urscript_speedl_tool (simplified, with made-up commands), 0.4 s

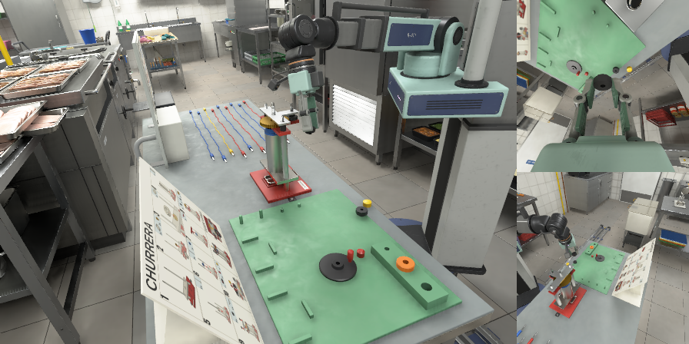R 108 309 782, 10 95 -30, 53 20 82, 29. Base. Camera 568, -5 49 87, 100 9 0

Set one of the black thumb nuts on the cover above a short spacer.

speedl(in_tool([0.152, 0.019, -0.177, -0.14, -0.30, 0.55]), a=5)
rq_move(255)
set_base([0.000, 0.000, 0.000])
